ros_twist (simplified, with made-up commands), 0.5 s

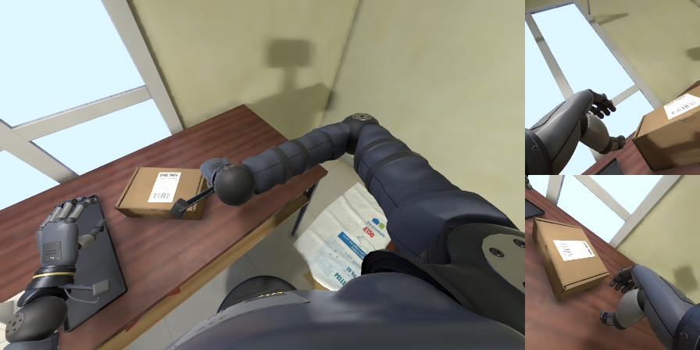R 428 32 961, 16 5 -98, 94 28 17, 50, tips 15 14 124, 21 79 125, 4 80 125, -13 80 122, -28 81 109. L 435 347 957, 84 -9 -53, -53 6 -85, 50, tips 15 -14 125, 21 -79 125, 4 -79 125, -13 -80 122, -28 -82 110. Base. Head -16 54. Camera 120 -20 1406, 56 -16 -81, -28 -96 0

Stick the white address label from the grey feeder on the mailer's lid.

finished: true
